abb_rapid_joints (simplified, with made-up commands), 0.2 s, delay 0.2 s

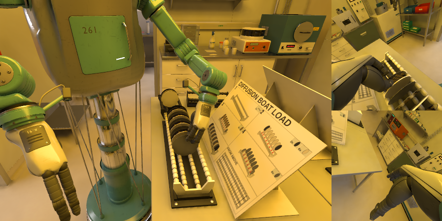R joints 85 56 -113 106 36 -48 79, 487 -274 212, 0 0 -100, 100 0 0, 96, tips 15 -12 123, 21 106 124, 4 106 125. L joints 34 26 -43 76 63 -63 -12, 454 125 118, -30 -14 -94, -73 67 14, 2, tips 16 -38 123, 21 -55 125, 4 -55 125. Torso joints 519. Base. Camera 787 -267 517, -66 56 -50, 64 77 1
T_ROB_R: MoveAbsJ [84.6,55.6,-113.4,106.4,36.2,-48.2,78.5], v10, fine, tool0;
T_ROB_R: g_MoveTo 96.0;
T_ROB_R: Set_thumb [15.0,-12.0,123.1];
T_ROB_R: Set_index [21.2,105.6,124.3];
T_ROB_R: Set_middle [4.0,106.3,125.3];
T_ROB_L: MoveAbsJ [33.6,25.9,-42.8,76.4,62.6,-62.7,-11.8], v10, fine, tool0;
T_ROB_L: g_MoveTo 2.4;
T_ROB_L: Set_thumb [15.8,-37.6,123.3];
T_ROB_L: Set_index [21.3,-55.4,124.7];
T_ROB_L: Set_middle [3.6,-54.7,124.6];
Set_torso [518.7];
Set_base [0.0,0.0,0.0];

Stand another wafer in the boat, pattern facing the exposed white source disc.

T_ROB_L: MoveAbsJ [34.0,25.4,-42.9,75.7,62.5,-62.7,-12.0], v20, fine, tool0;
T_ROB_L: g_MoveTo 3.8;
T_ROB_L: Set_thumb [15.8,-36.8,123.4];
T_ROB_L: Set_index [21.3,-55.3,124.7];
T_ROB_L: Set_middle [3.6,-56.7,124.6];
Set_base [-0.1,0.1,0.0];
